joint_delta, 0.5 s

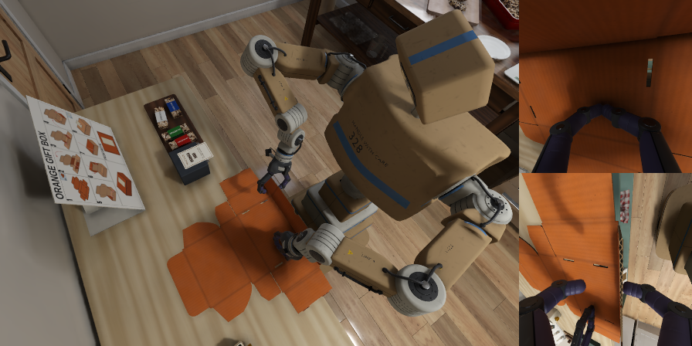R joints 111 24 -118 132 -51 -27 13, 372 -115 907, 40 29 -87, -91 12 -39, 45, tips 0 -33 132, 0 29 132. L joints 93 14 -100 84 -63 2 71, 446 61 874, 11 -29 -95, 2 96 -29, 0, tips 0 2 141, 0 -9 144. Torso joints 478. Base. Camera 649 171 1781, -28 -38 -88, -86 51 6

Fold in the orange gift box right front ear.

R509616478463555591157504t500500500i500505500 L491494492493503494497500t500495498i500521491 B500500500
